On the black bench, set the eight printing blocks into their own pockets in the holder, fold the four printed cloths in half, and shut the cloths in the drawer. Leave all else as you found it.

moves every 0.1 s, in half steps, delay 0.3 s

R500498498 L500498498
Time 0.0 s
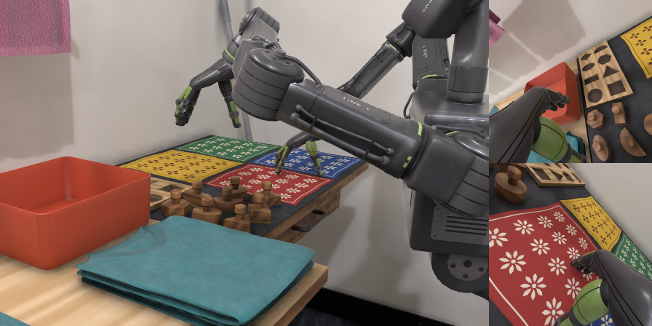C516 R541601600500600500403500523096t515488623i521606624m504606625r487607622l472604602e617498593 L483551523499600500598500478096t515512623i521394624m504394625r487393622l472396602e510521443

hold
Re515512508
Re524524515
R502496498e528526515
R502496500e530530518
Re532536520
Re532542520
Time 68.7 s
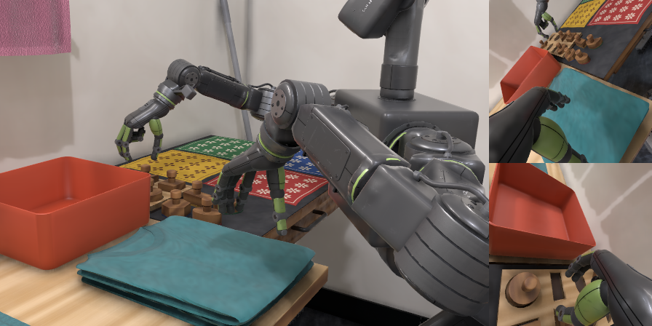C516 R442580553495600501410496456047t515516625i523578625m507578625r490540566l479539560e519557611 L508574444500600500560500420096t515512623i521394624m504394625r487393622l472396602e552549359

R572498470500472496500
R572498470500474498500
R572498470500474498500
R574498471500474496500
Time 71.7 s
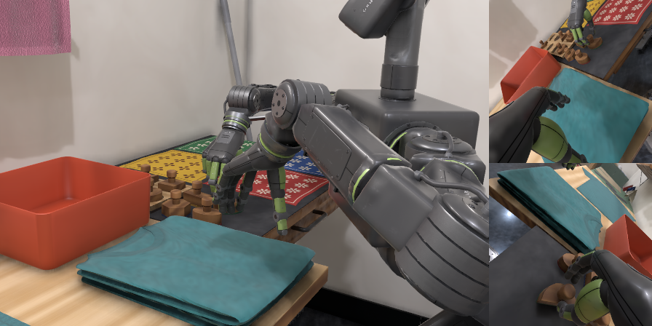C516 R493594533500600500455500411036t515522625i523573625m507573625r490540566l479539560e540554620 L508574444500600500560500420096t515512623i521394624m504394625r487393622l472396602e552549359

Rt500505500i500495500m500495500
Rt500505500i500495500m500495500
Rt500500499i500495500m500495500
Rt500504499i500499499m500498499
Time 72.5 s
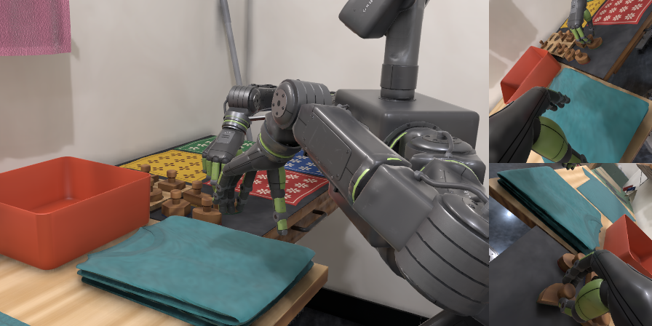C516 R493594533500600500455500411020t515527625i523562626m507563626r490540566l479539560e540554620 L508574444500600500560500420096t515512623i521394624m504394625r487393622l472396602e552549359

Ri498490497r500500497
Rr500500497l501501498
Rr500500497l500500498
hold
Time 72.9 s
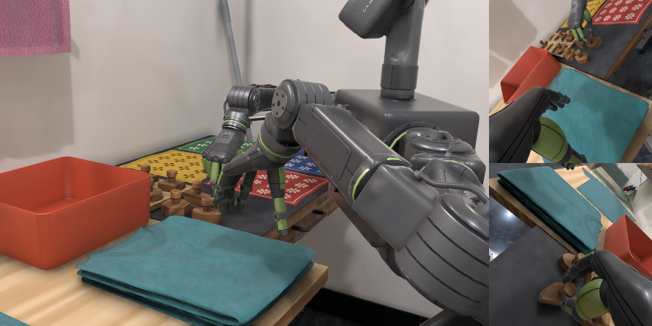C516 R493594533500600500455500411017t515531624i524563625m506563625r490540562l479540556e540554620 L508574444500600500560500420096t515512623i521394624m504394625r487393622l472396602e552549359

R498492500r500501497l500500498
R500478500
R500460498
R500442498r499501499l500501499
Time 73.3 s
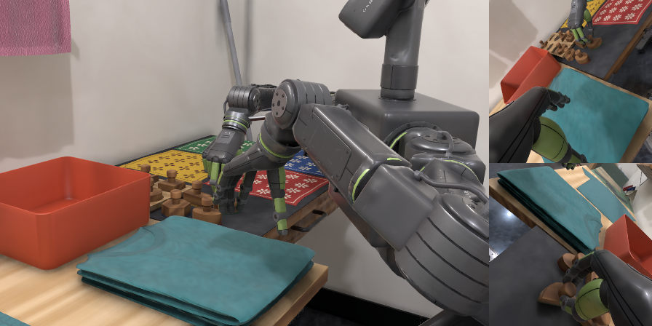C516 R493594533500600500455500411017t515531624i524563625m506563625r490540559l479540554e540554620 L508574444500600500560500420096t515512623i521394624m504394625r487393622l472396602e552549359

R496434502
R489432507e478490495
R480444512500506500500r500502499l500501499
R472468517500520500500
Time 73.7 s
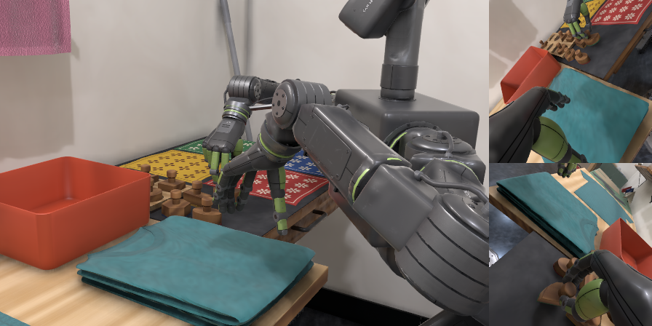C516 R493586533500600500455499411017t515531624i524563625m506563625r490541557l479540552e538553620 L508574444500600500560500420096t515512623i521394624m504394625r487393622l472396602e552549359

R463488524500530500500
R454496531500534502500
R450500534500536502500
R447500536500536502500
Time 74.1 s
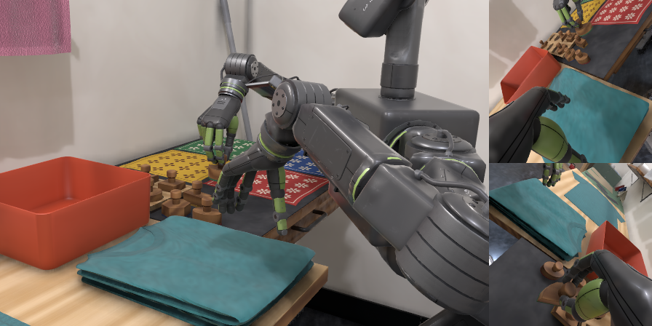C516 R489574536500600500449500414017t515531624i524563625m506563625r490543556l478542551e535552619 L508574444500600500560500420096t515512623i521394624m504394625r487393622l472396602e552548359

R445498536500536502500
R446498534500534502500
R446500534500534500500
R448500534500534500500
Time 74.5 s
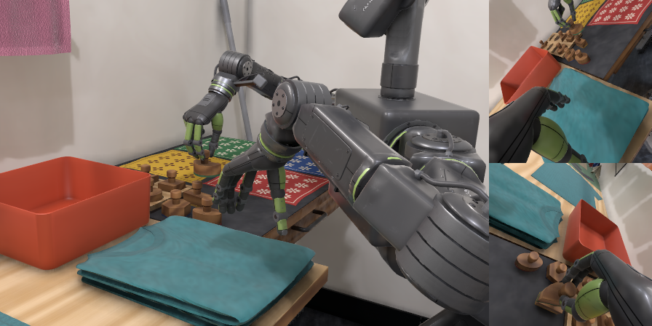C516 R478574543498600499428498431017t515531624i524563625m506563625r490543556l478542551e536552619 L508574444500600500560500420096t515512623i521394624m504394625r487393622l472396602e552548359

R448498534500536502500
R448498534502536502500
R448498534502534502500
R445498536500534502500
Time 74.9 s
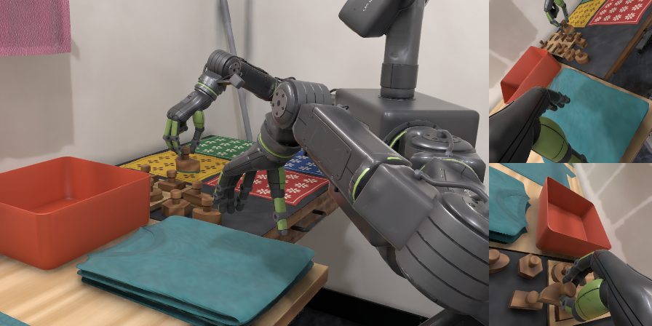C516 R466574551498600499412498452017t515531624i524563625m506563625r490543556l478542551e533553618 L508574444500600500560500420096t515512623i521394624m504394625r487393622l472396602e552548359

R447498536500536502500e477496491
R448498534500536502500e473498487
R448498534500534502500e470506484
R448498534500534502500e470502484
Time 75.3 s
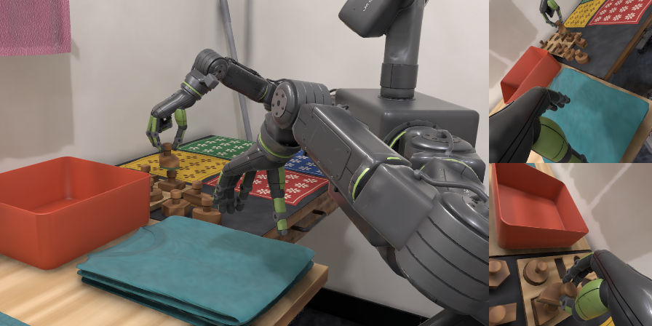C516 R454574558497600500403497477017t515531624i524563625m506563625r490543556l478542551e528554616 L508574444500600500560500420096t515512623i521394624m504394625r487393622l472396602e552548359

R448498534502536502500
R448498534502536502500
R448498534500534502500t501520494i498489497
R448498534500534502500
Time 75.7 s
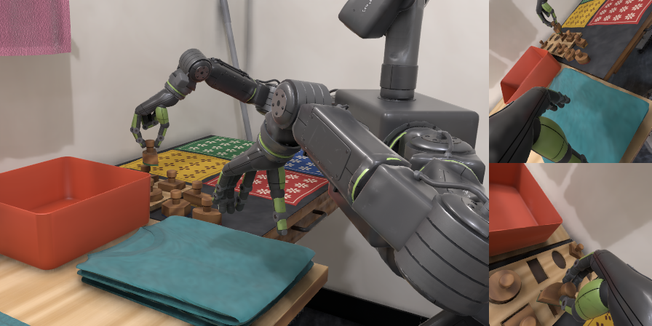C516 R442574566496600500400496504017t515531624i524563625m506563625r490543556l478542551e522554613 L508574444500600500560500420096t515512623i521394624m504394625r487393622l472396602e552549359

R448498534500536502500
R448500534502536502500
R448498534502534502500
R448498534500534502500
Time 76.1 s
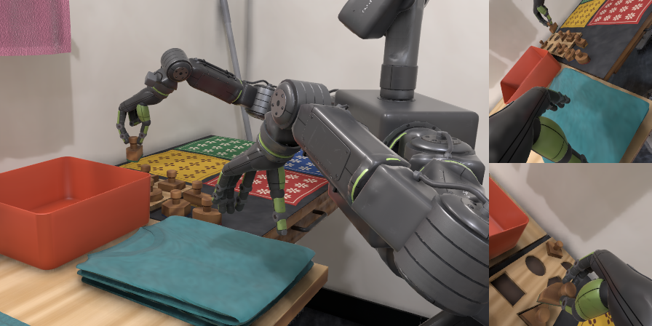C516 R430574574496600501405496531017t514531624i523562625m506563625r490543556l478542551e514555608 L508574444500600500560500420096t515512623i521394624m504394625r487393622l472396602e552549359

R454498531500536502500
R463500524502536502500
R467506522502530502500
R463518524500520502500
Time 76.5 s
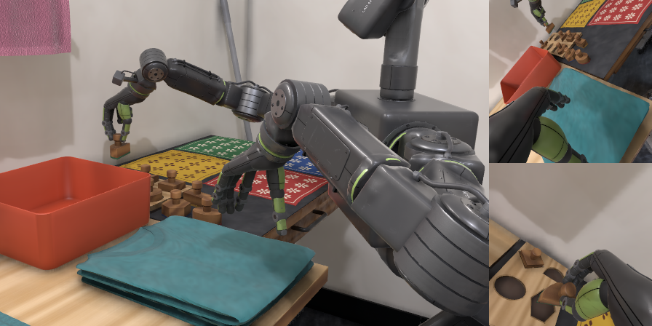C516 R418574582495600502417495555017t514531624i523562625m506563625r490543556l478542551e505554601 L508574444500600500560500420096t515512623i521394624m504394625r487393622l472396602e552549359

R463528524500510502500
R471538521
R480540516
R487532509
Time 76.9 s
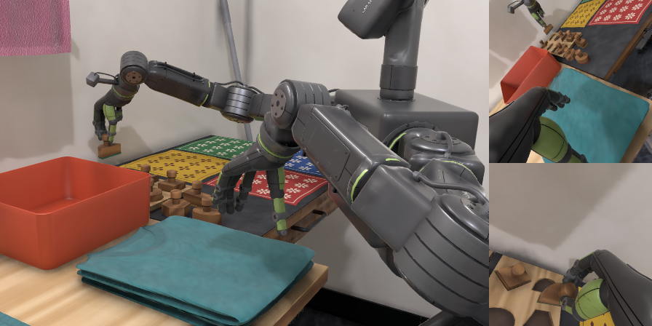C516 R409576587495600503431494572017t514531624i523562625m506563625r490543556l478542551e498554593 L508574444500600500560500420096t515512623i521394624m504394625r487393622l472396602e552549359

R493520505
R500508502
hold
hold
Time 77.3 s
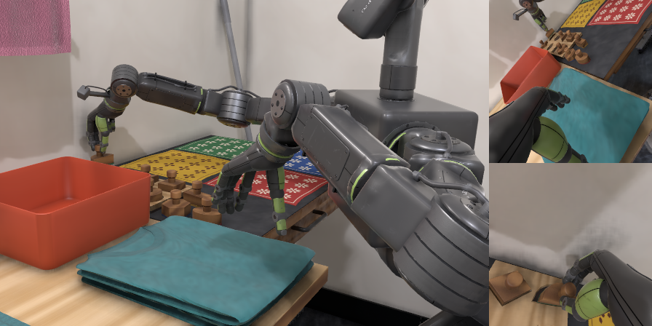C516 R404585591495600503432494573017t514531624i523562625m506563625r490543556l478542551e496556590 L508574444500600500560500420096t515512623i521394624m504394625r487393622l472396602e552549359

hold
hold
R504494500
hold
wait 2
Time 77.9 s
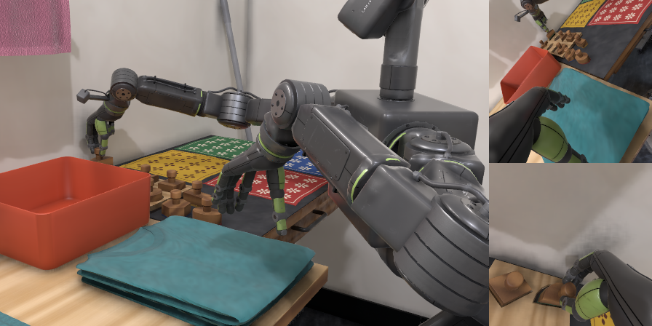C516 R403586591495600503432494573017t514531624i523562625m506563625r490543556l478542551e496557590 L508574444500600500560500420096t515512623i521394624m504394625r487393622l472396602e552549359

R500498498
R498502498502500502500
R498504498
R500504500
R500504500
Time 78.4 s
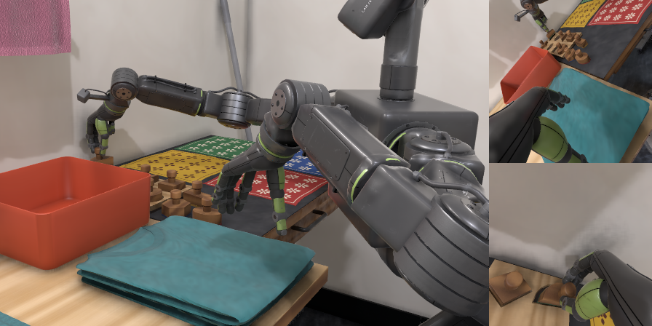C516 R403586591494600503432494573017t514531624i523562625m506563625r490543556l478542551e497557590 L508574444500600500560500420096t515512623i521394624m504394625r487393622l472396602e552549359

R502506498
R502506498
R502506500
R502508500t502520493i498488496m501490496
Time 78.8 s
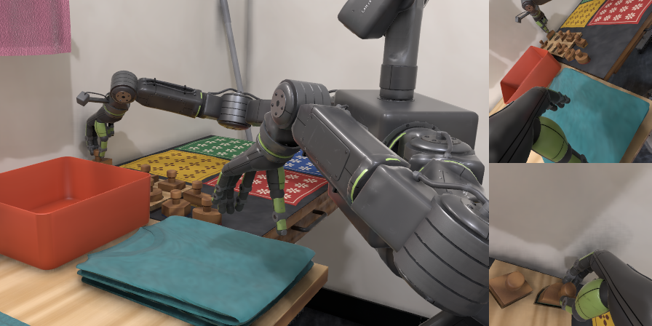C516 R403588591494600504432493573017t514531624i523562625m506563625r490543556l478542551e497558590 L508574444500600500560500420096t515512623i521394624m504394625r487393622l472396602e552549359

R502508500e505498505
R502506500500500502500
R502504500
R502506498
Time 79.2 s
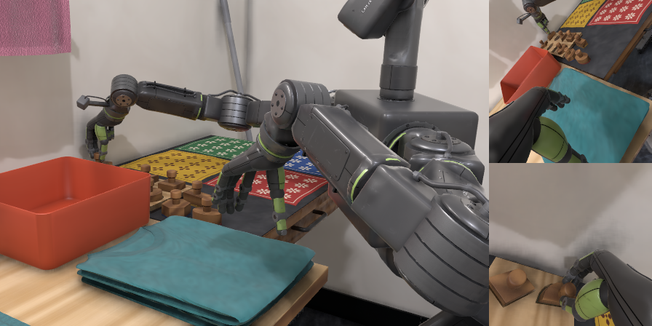C516 R403590591494600504432493573017t514531624i523562625m506563625r490543556l478542551e497559590 L508574444500600500560500420096t515512623i521394624m504394625r487393622l472396602e552549359

R502506498
R502506498
R502496500
hold
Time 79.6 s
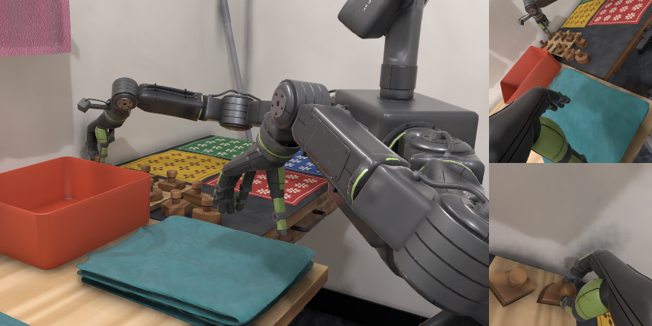C516 R403591591493600504432492573017t514531624i523562625m507563625r490543556l478542551e497559591 L508574444500600500560500420096t515512623i521394624m504394625r487393622l472396602e552549359

hold
R502498498
hold
hold
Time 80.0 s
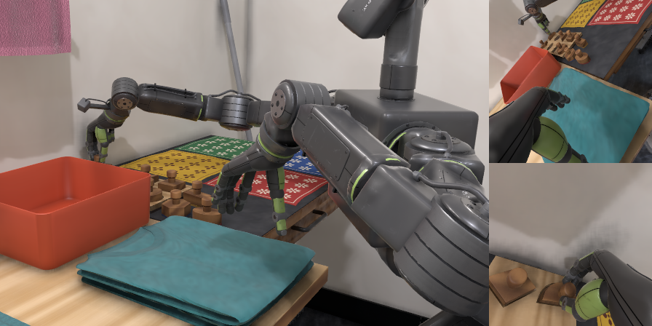C516 R403591591493600504432492573017t514531624i523562625m507563625r490543556l478542551e497559591 L508574444500600500560500420096t515512623i521394624m504394625r487393622l472396602e552549359

Rt503517495i498490497m499492497
Rt501507498i499496499m500496499
Rt500499500i500501500m500501500
Rt500497500i500503500m500503500
Rt500496500i500504500m500505500
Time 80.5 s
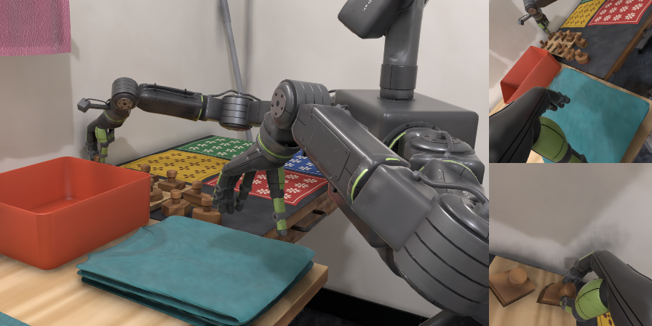C516 R403591591493600504432492573017t515531624i523562625m507563625r490543556l478542551e497559591 L508574444500600500560500420096t515512623i521394624m504394625r487393622l472396602e552549359

Rt500493500i500507500m500507500r500498504l501498502
Rt500495500i500505500m500505500r500499504l501498503
Rm500502500r500498507l501498506
hold
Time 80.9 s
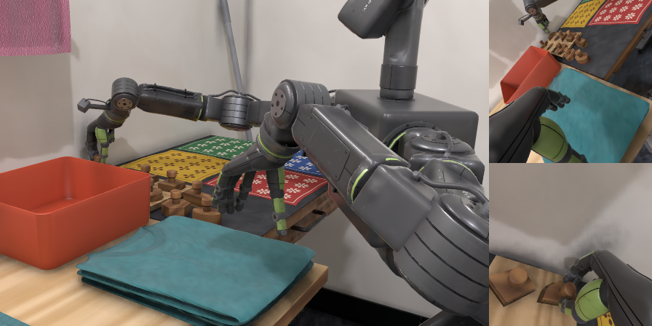C516 R403592591493600504432492573023t514528624i523566626m507567625r490543556l478542551e497559591 L508574444500600500560500420096t515512623i521394624m504394625r487393622l472396602e552549359

Rt501500500r500500503l500499503
Rr500500502l500500502
Rr500500502l500500502
hold
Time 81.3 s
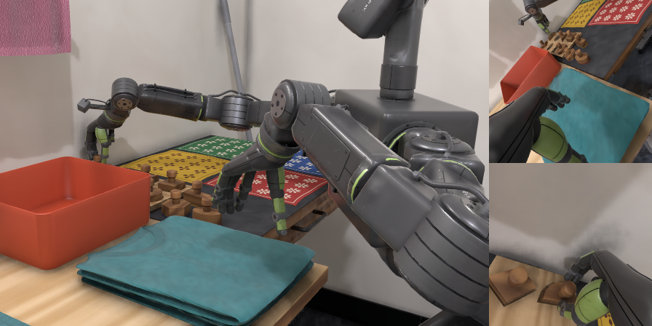C516 R403592591493600504432492573033t514523624i523571626m507571625r490541563l479539557e497559591 L508574444500600500560500420096t515512623i521394624m504394625r487393622l472396602e552549359

R502494500r500500501
R502490500
R502482498
R502478498
R502474498
R504470498
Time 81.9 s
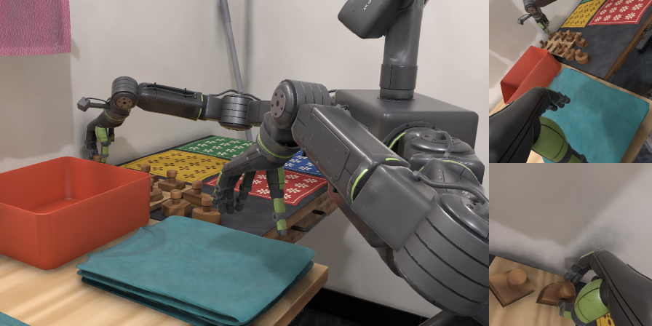C516 R403590591493600504432492573033t515523624i523571626m507571625r490541565l478539559e497559591 L508574444500600500560500420096t515512623i521394624m504394625r487393622l472396602e552549359

R509468495
R513470493
R515474492
R515480492
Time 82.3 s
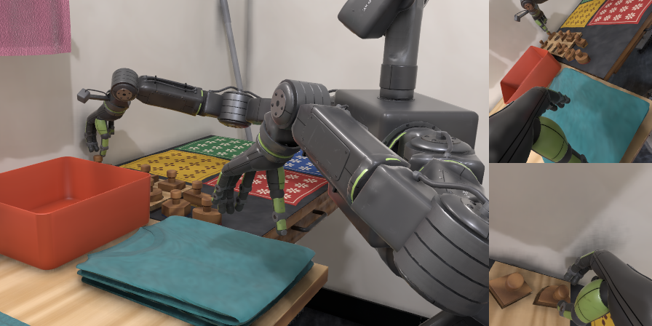C516 R403585590493600504432492573033t515523624i523571626m507571625r490541565l478539559e497557591 L508574444500600500560500420096t515512623i521394624m504394625r487393622l472396602e552549359

R511488493
hold
hold
R511496491500492500500t500497500i500503500m499503500
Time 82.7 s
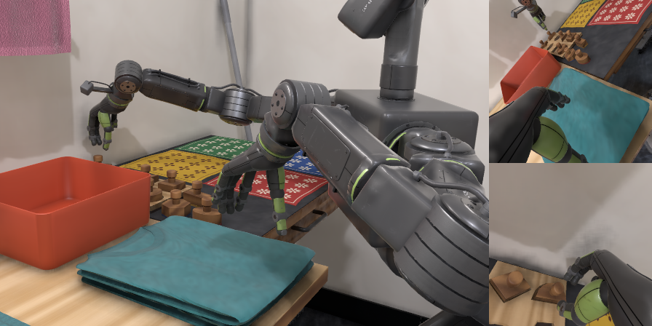C516 R406580589493600504432492573033t515523624i523571626m507571625r490541565l478539559e498555592 L508574444500600500560500420096t515512623i521394624m504394625r487393622l472396602e552549359

R522496481500484500500t500493500i500507500m499507500
R532496472500476498500m500506500
R539496464500470498500
R543496461500468498500
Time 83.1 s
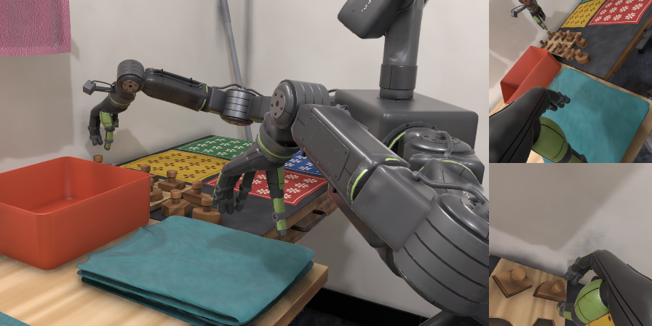C516 R408580587493600504429492570036t515522624i523572626m506573625r490541565l478539559e499555593 L508574444500600500560500420096t515512623i521394624m504394625r487393622l472396602e552549359

R545496459500466498500
R545496457500464498500
R543496457500464498500e531494528
R543496457500464498500
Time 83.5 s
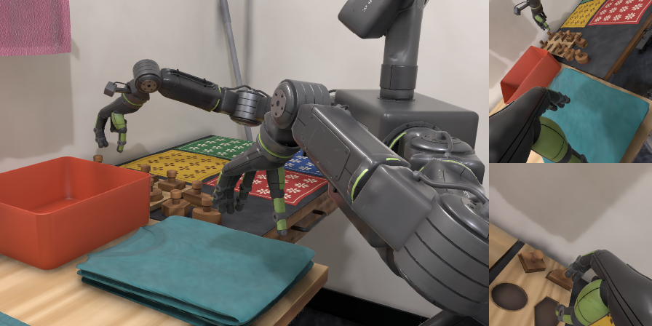C516 R416580579493600503415493552046t515516624i523577626m507578626r490541565l478539559e505557600 L508574444500600500560500420096t515512623i521394624m504394625r487393622l472396602e552549359

R545496457500466498500
R545496457500466500500
R543496459500466498500
R543496459500464498500
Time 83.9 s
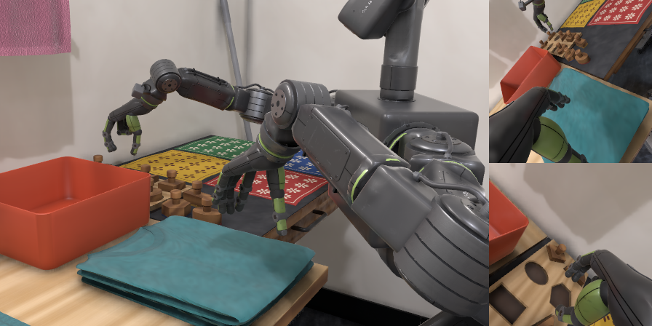C516 R426580570494600502404494527046t515516624i523577626m507578626r490541565l478539559e511557606 L508574444500600500560500420096t515512623i521394624m504394625r487393622l472396602e552549359

R543496457500464498500
R543496457500466498500
R543498457500466498500
R543498457500464498500
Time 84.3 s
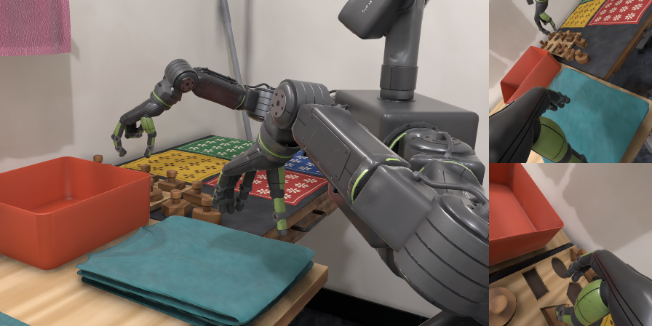C516 R435579561494600501400494500046t515516624i523577626m507578626r490541565l478539559e516557610 L508574444500600500560500420096t515512623i521394624m504394625r487393622l472396602e552549359

R543496457500464498500
R543496457500466498500
R543498459500466498500
R543498459500464498500
